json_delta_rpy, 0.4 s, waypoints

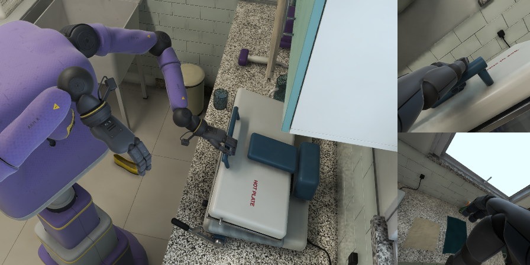R 485 12 670, 0 0 -100, 100 0 0, 83, tips 17 -11 104, 26 92 107, 7 92 107. L 474 439 242, 38 7 -92, -80 -47 -37, 0, tips 59 -81 68, 26 -79 102, 7 -79 102. Camera 938 -319 1383, -40 52 -76, 79 62 1

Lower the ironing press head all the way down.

{"right": {"position": {"x": 2.6, "y": 0.3, "z": -0.7}}, "left": {"position": {"x": -10.0, "y": -6.9, "z": -62.7}, "rotation": {"roll": 1.5, "pitch": -1.6, "yaw": 0.5}, "thumb": {"thumb_x": 0.0, "thumb_y": 1.9, "thumb_z": 3.2}, "index": {"index_x": 0.0, "index_y": -0.1, "index_z": 0.1}, "middle": {"middle_x": 0.0, "middle_y": -0.1, "middle_z": 0.1}}}
